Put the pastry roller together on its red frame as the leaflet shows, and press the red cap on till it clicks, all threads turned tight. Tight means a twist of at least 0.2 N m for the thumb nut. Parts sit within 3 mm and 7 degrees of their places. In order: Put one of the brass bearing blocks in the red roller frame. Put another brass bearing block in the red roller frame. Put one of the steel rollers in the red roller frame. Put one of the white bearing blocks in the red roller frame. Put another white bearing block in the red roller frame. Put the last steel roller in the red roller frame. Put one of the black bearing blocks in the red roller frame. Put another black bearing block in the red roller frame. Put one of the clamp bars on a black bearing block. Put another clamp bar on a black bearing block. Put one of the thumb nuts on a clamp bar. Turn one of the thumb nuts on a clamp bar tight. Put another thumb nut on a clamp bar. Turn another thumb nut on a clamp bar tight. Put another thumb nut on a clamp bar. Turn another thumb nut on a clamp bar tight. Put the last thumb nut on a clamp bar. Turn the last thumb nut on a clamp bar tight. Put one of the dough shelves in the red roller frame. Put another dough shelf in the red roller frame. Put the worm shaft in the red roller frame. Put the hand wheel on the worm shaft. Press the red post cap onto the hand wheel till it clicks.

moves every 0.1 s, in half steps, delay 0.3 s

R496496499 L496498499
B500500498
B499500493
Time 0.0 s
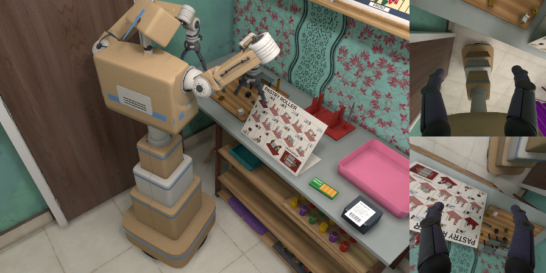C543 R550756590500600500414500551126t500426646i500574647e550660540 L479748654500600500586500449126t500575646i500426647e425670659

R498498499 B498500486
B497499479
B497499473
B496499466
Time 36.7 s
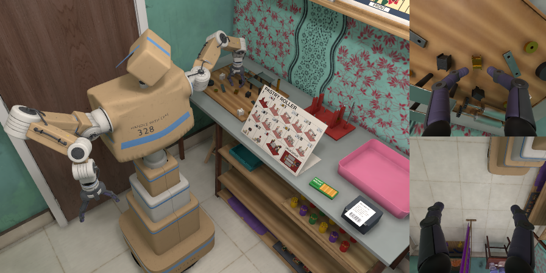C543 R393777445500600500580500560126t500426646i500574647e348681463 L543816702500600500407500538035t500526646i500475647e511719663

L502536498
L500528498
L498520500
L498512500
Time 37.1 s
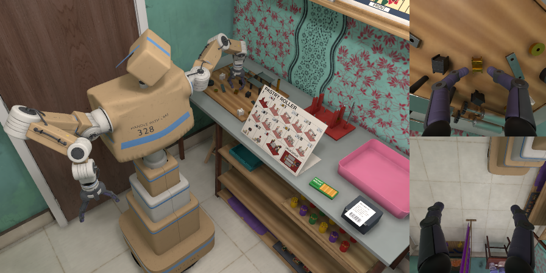C543 R393777445500600500580500560126t500426646i500574647e348681463 L544822702499600500407499536035t500526646i500475647e513724663

L498508500
L498502500
hold
hold
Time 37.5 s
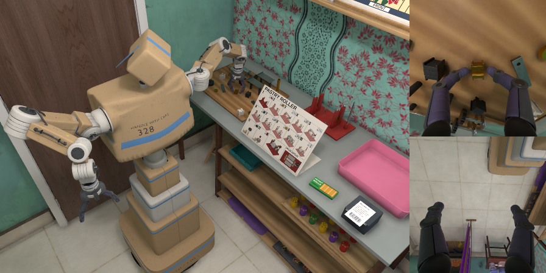C543 R393777445500600500580500560126t500426646i500574647e348681463 L544827702499600500407499536035t500526646i500475647e514728663

Lt500495501i500507500
Lt500489501i500512500
Lt500489500
Lt500491497i500514495
Lt500480490i500531484
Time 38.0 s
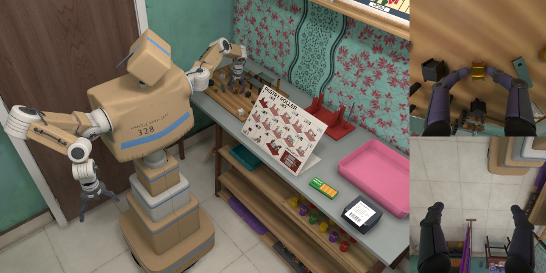C543 R393777445500600500580500560126t500426646i500574647e348681463 L544828702499600500407499536029t500523646i500478647e514729663

Lt500470482i500544469
L498494500t500468481i500545468
L498478500i500545467
L498460498i500546467
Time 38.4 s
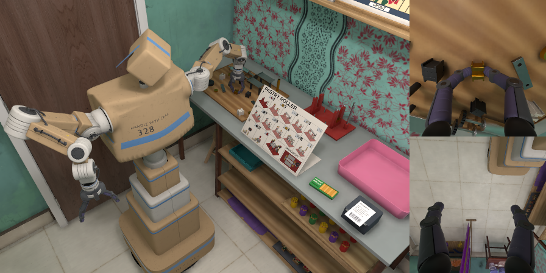C543 R393777445500600500580500560126t500426646i500574647e348681463 L544828702499600500407499536018t500518646i500484647e514729663

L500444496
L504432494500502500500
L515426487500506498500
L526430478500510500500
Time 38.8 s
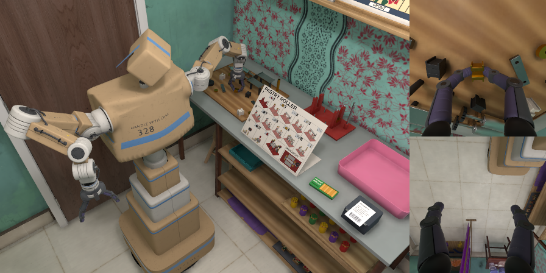C543 R393777445500600500580500560126t500426646i500574647e348681463 L544824702499600500407499536016t500516645i500484646e513725663

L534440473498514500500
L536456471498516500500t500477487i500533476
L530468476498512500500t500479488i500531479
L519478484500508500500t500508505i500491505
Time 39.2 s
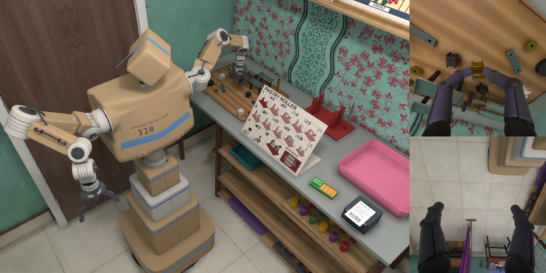C543 R393777445500600500580500560126t500426646i500574647e348681463 L548808699500600501409499541000t500507641i500497641e513712661

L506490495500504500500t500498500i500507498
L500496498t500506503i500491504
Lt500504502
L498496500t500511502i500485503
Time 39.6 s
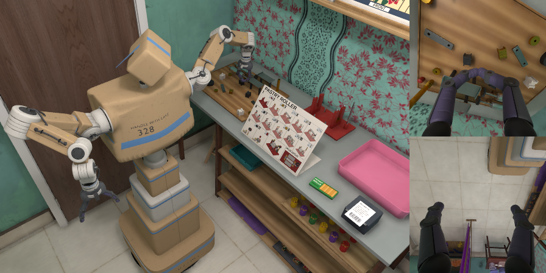C543 R393777445500600500580500560126t500426646i500574647e348681463 L554803695499600501412499548000t500509643i500495643e516709659

Lt500514501i500484501
hold
hold
hold
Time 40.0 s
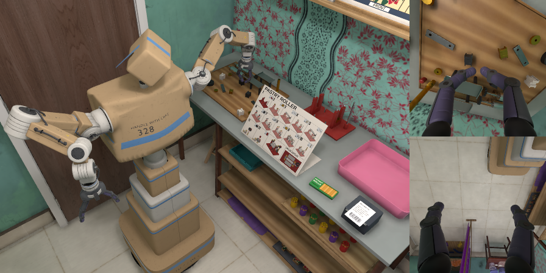C543 R393777445500600500580500560126t500426646i500574647e348681463 L554803695499600501412499548011t500514646i500487646e516709659

hold
hold
hold
L488502499508496499500t500499500i500501500
L476506498516492495500t500494499i500508498
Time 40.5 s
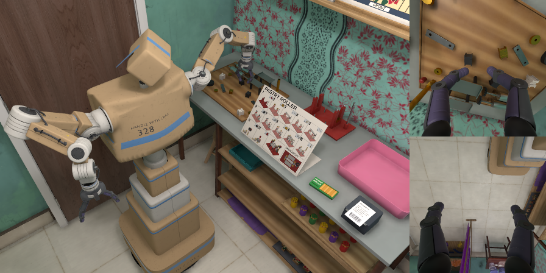C543 R393777445500600500580500560126t500426646i500574647e348681463 L554802695499600501412499548034t500526646i500475646e516709659

L462510497527488492500t500499500i500501500
L454516496535486489500
L448518498539484487500
L448520500541482485500e447492506
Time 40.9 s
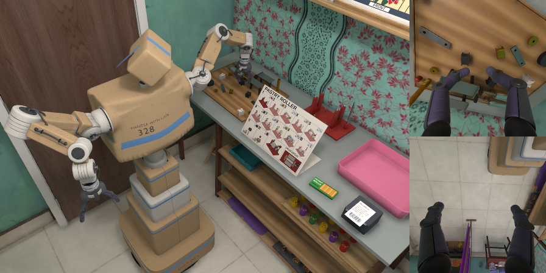C543 R393777445500600500580500560126t500426646i500574647e348681463 L550804695502599512410496543027t500522645i500479645e507707661

L452520500538484483500e476486498
L454520502536486483500e496486496
L462518501529488486500e516494495
L474518496523492490500e528502496
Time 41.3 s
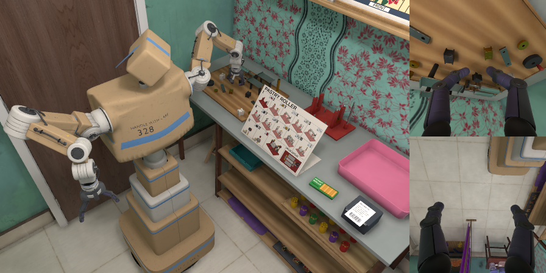C543 R393777445500600500580500560126t500426646i500574647e348681463 L540809695509591541405496530031t500524646i500477646e496705663

L484520497515496493500e530510498
L492524499508498497500e524514502
L496522500e524514500
L498516500e522508498
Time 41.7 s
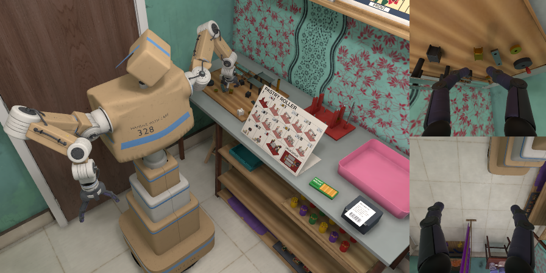C543 R393777445500600500580500560126t500426646i500574647e348681463 L534813695513581556403500524032t500524646i500476646e501705662

L498508500e512504499
L498506500e506504500
L498502500500500498500
hold
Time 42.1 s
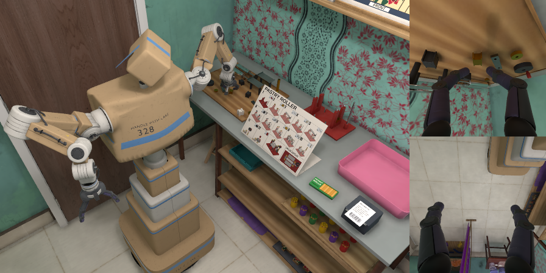C543 R393777445500600500580500560126t500426646i500574647e348681463 L533818695513581558403500523032t500524646i500476646e505707662

hold
hold
L501512510
L505528518500502502500
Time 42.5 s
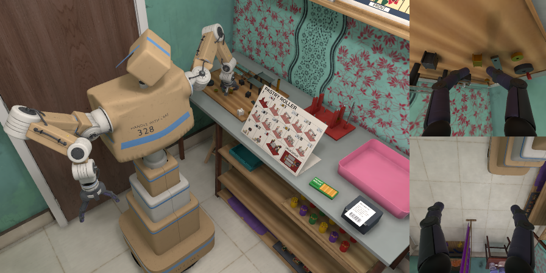C543 R393777445500600500580500560126t500426646i500574647e348681463 L533818695514580558403500523032t500524646i500476646e505708662

L508534523
L506532525500502500500
L505524518
L501514512
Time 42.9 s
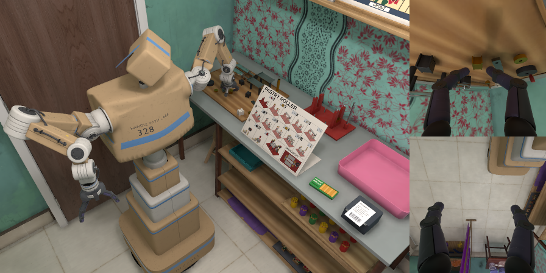C543 R393777445500600500580500560126t500426646i500574647e348681463 L535823699514581558403499524032t500524646i500476646e507713663

L499508508
L500506506
hold
hold
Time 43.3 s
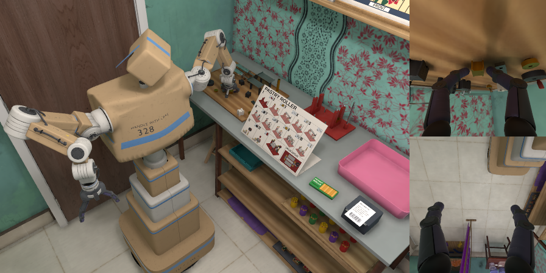C543 R393777445500600500580500560126t500426646i500574647e348681463 L535828702514581558403500524032t500524646i500476646e508717664

hold
Lt500489500i500511500
Lt500496499i500505499
Lt500497500i500503500
Lt500497499i500503499
Lt500490497i500513496
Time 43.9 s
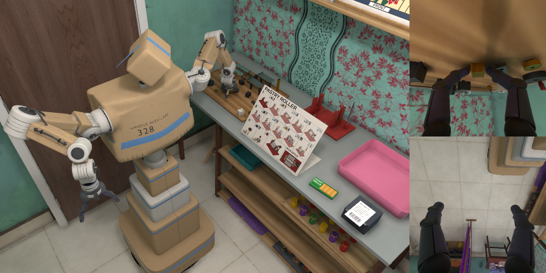C543 R393777445500600500580500560126t500426646i500574647e348681463 L535828702514581558403500524028t500522646i500478646e508717664

Lt500485495i500521492
L500486500t500484494i500524490
L500464500
L500442498498502500500
L502426494496504500500
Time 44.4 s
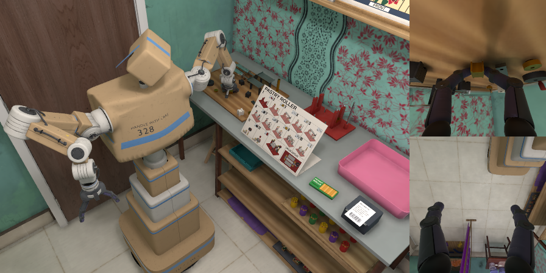C543 R393777445500600500580500560126t500426646i500574647e348681463 L536828702514581558403500524018t500517646i500483646e508716664

L511432487492512501500e494432477
L520452478488522505500e508440475
L529474462479534508500e518452473
L532488448473544514500e514466479
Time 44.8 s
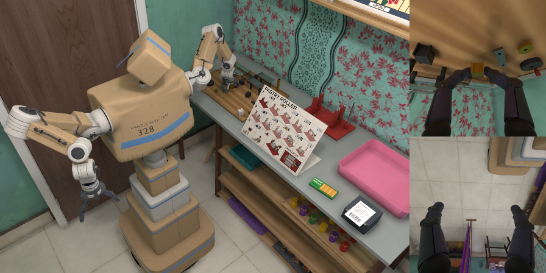C543 R393777445500600500580500560126t500426646i500574647e348681463 L537815701516582554404500528017t500517646i500483646e505704661

L527494436470552518500e507476485
L518496425470556520500
L506496420470558526500
L495496417471562530500
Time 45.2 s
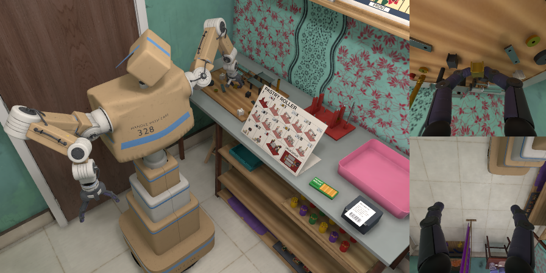C543 R393777445500600500580500560126t500426646i500574647e348681463 L543812690520592533417498556017t500517646i500483646e508696656

L482496428475562534500
L470496445479564538500
L464498469483564541500
L459498491486564543500
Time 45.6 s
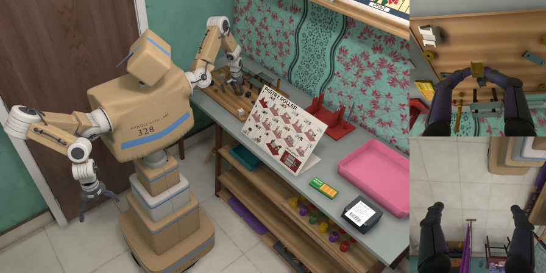C543 R393777445500600500580500560126t500426646i500574647e348681463 L542811672508599507450498587017t500517646i500483646e514692651

L457498511492564544500
L460498527499562542500
L467498541503558538500
L471498556507554537500
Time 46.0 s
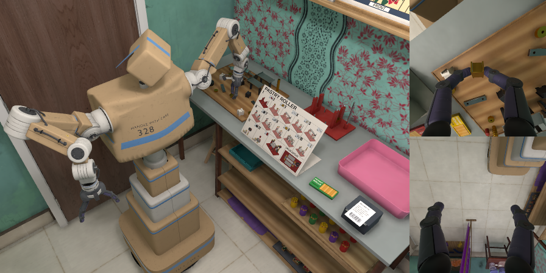C543 R393777445500600500580500560126t500426646i500574647e348681463 L533811669478597501497498600017t500517646i500483646e527694645

L478498568511554535500
L488498573514552531500
L498498578516548527500
L507498583520548526500
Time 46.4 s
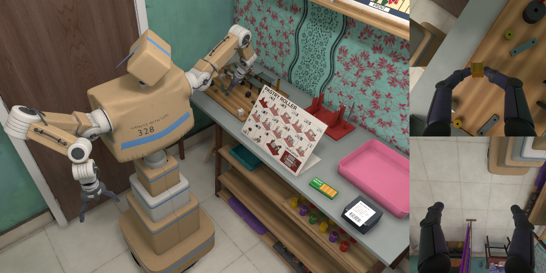C543 R393777444500600500580500560126t500426646i500574647e348681463 L528811679457589516533499594017t500517646i500483646e537700640

L517498586522546524500
L527498584520544520500
L532500581521540516500
L533504569521534512500
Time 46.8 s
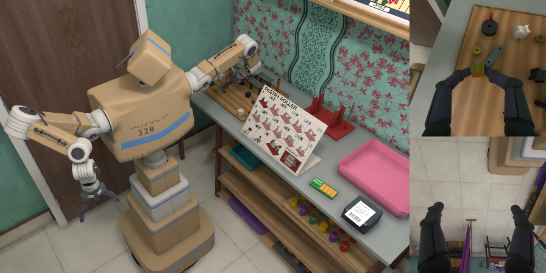C543 R393777444500600500580500560126t500426646i500574647e347681463 L528811697450576543565500576017t500517646i500483646e545711636

L530514553515526509500
L521526536512518505500
L511534519508512501500
L505534506
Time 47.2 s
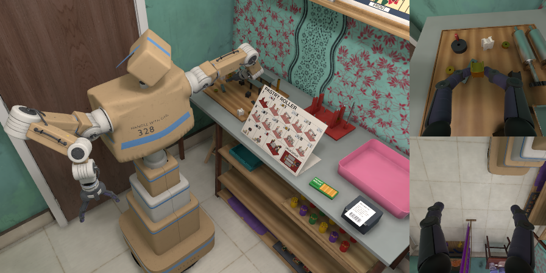C543 R393777445500600500580500560126t500426646i500574647e347681463 L536813714457562566584501555017t500517646i500483646e547726637

L502526502
L500518500
L498512500
L498508500
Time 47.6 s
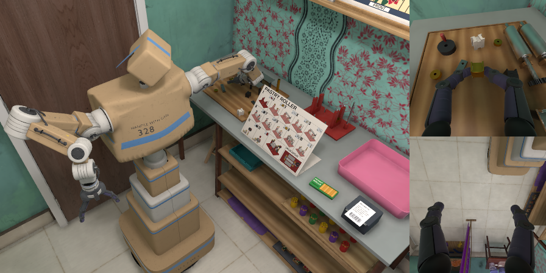C543 R393777445500600500580500560126t500426646i500574647e347681463 L538819717459559570586500551017t500517646i500483646e546734639

hold
hold
hold
L498508502500498500500
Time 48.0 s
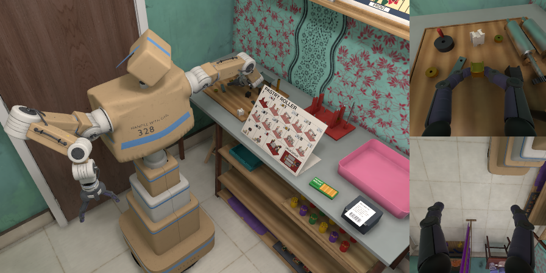C543 R393777444500600500580500560126t500426646i500574647e347681463 L538822717460559570586499550017t500517646i500483646e545738639

L498518502500498502500
L496520502500498502500
L496516502
L496510500
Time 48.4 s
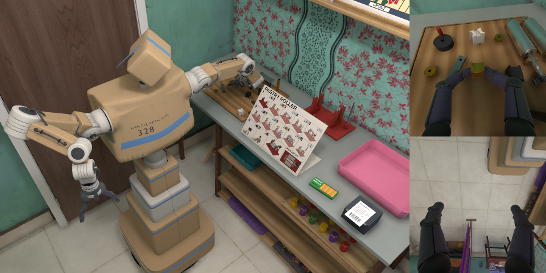C543 R393777444500600500580500560126t500426646i500574647e347681463 L538824717459559569586500551017t500517646i500483646e544741640

L496506500502500500500
hold
hold
L498500500498500500500
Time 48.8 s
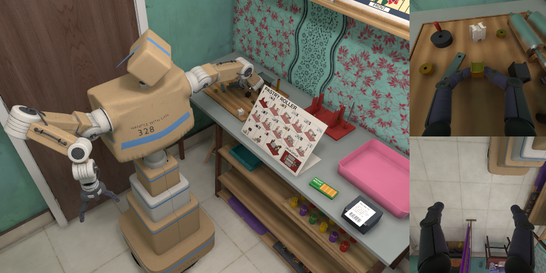C543 R393777445500600500580500560126t500426646i500574647e347681463 L537827717458559569586500552017t500517646i500483646e543745640

hold
hold
L498502500t500488495i500517493
Lt500496498i500506498
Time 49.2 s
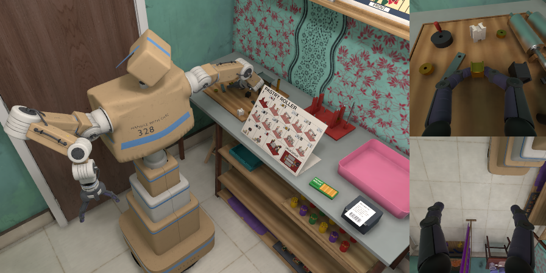C543 R393777444500600500580500560126t500426646i500574647e347681463 L537827717458558569585500552017t500517646i500483646e543746640

Lt500501500i500499500
Lt500503500i500497500
Lt500505500i500495500
Lt500509500i500492500
Lt500507500
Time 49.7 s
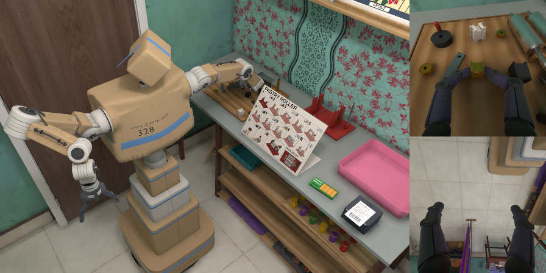C543 R393777444500600500580500560126t500426646i500574647e348681463 L537827717458558569586500552020t500518646i500482646e543746640

Li500496500
hold
hold
L498494498
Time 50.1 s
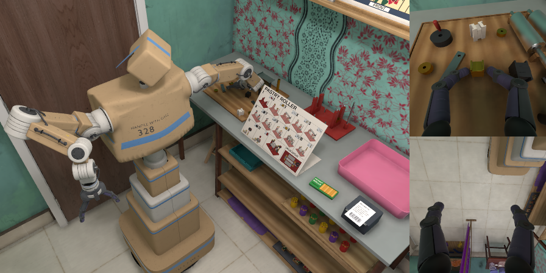C543 R393777445500600500580500560126t500426646i500574647e348681463 L537828717458558569586500552035t500526646i500475646e543746640

L503488490
L509478483
L510464481
L505454486
L503448492
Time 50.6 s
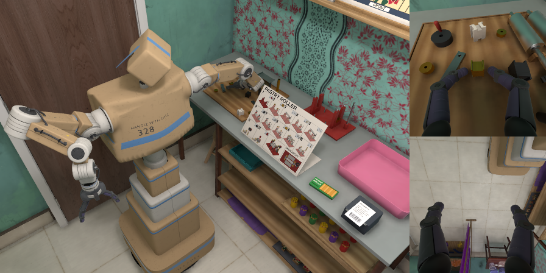C543 R393777445500600500580500560126t500426646i500574647e347681463 L538827716458558569586500552037t500527646i500474646e543745639

L498446496
L498452498
L498464500
L498480502
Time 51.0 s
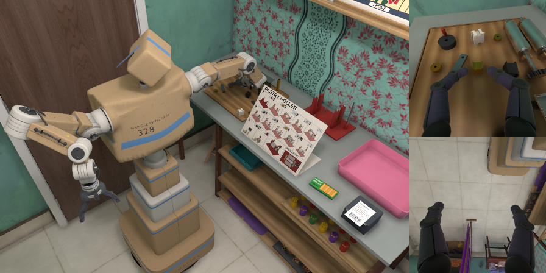C543 R393777444500600500580500560126t500426646i500574647e348681463 L540819713458558570586500551037t500527646i500474646e546735638

hold
hold
hold
B499502504
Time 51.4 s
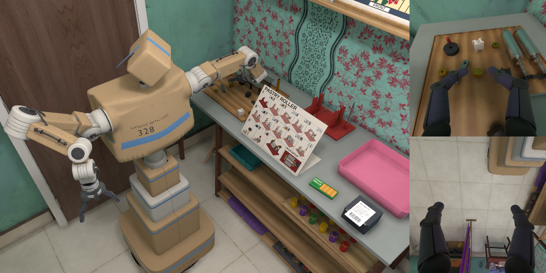C543 R393777444500600500580500560126t500426646i500574647e347681463 L540811713458558569586500552037t500527646i500474646e547727637

B495507515
B490515531
B485522546
B480527559
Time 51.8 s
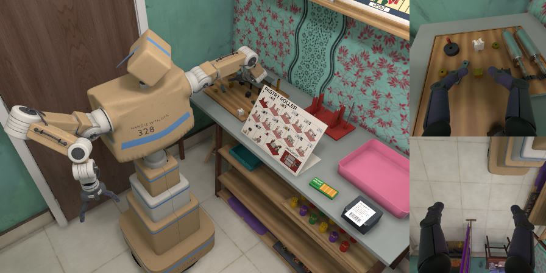C543 R394777444500600500580500561126t500426646i500574647e348681463 L539811714457558569585500552037t500527646i500474646e547728638

B478530566
B476532570
B477531568
B479529564
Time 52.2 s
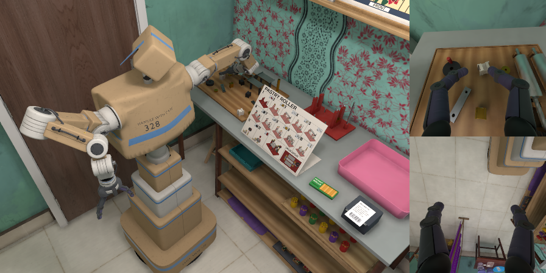C543 R415777453500600500569500572126t500426646i500574647e369681465 L518811741447558562576500565037t500527646i500474646e534728672

B482525554
B487519540
B493511523
hold
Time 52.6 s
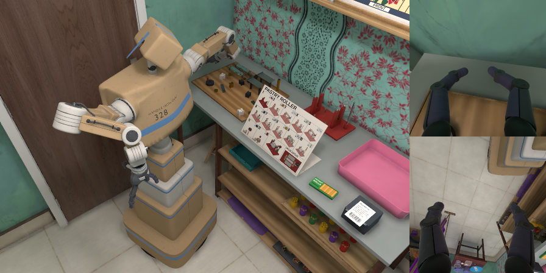C543 R439777467500600500554500584126t500426646i500574647e391681470 L484812770436558550562501578037t500527646i500474646e515727704

hold
hold
hold
hold
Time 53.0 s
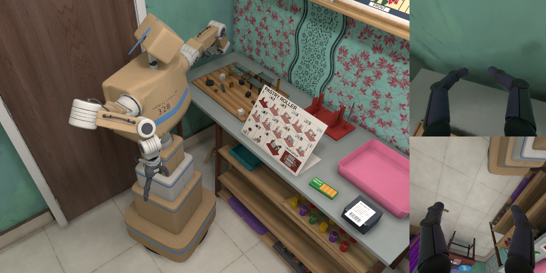C543 R445777473500600500549500587126t500426646i500574647e396681471 L473811778434559547558500582037t500527646i500474646e510727711

hold
hold
hold
L507496490494500494500
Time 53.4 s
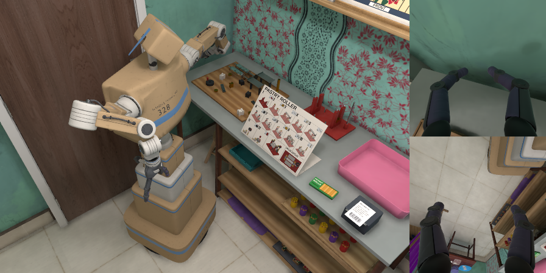C543 R446777473500600500549500587126t500426646i500574647e396681472 L474811777434558547558500582037t500527646i500474646e510728711

L518496483487502491500
L531494471477504483500
L541494461469504477500
L547492455466504475500
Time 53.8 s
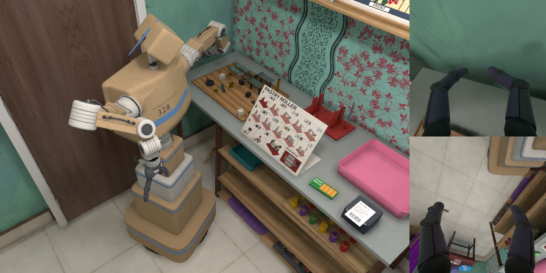C543 R446777472500600500549500587126t500426646i500574647e396681472 L475811776435561545558502581037t500527646i500474646e511724710

L550494452464504474500
L552494453465506472500
L551494455466506471500
L549494454464506470500
